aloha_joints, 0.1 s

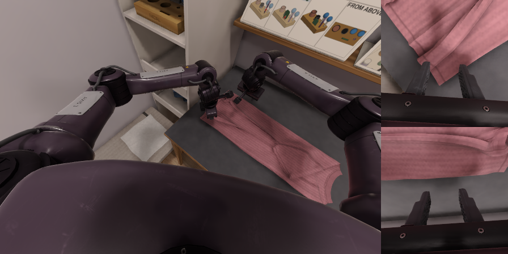R joints 76 26 -86 68 -72 -38 -22, 652 -198 103, 40 -25 -88, 52 85 -1, 42. L joints 70 16 -85 81 -72 -26 76, 524 -14 75, 22 -14 -97, -93 -31 -17, 43. Torso joints 769. Base. Head 11 62. Camera 121 12 660, 46 9 -88, 20 -98 0
[1.223, 0.288, -1.480, 1.422, -1.256, -0.460, 1.319, 0.39, 1.319, 0.456, -1.502, 1.185, -1.263, -0.658, -0.389, 0.39, 0.769, 0.000, 0.000, 0.000, 0.198, 1.081]

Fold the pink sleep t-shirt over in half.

[1.199, 0.294, -1.449, 1.419, -1.272, -0.483, 1.452, 0.39, 1.321, 0.365, -1.519, 1.061, -1.212, -0.665, -0.433, 0.39, 0.769, 0.000, 0.000, 0.000, 0.198, 1.081]
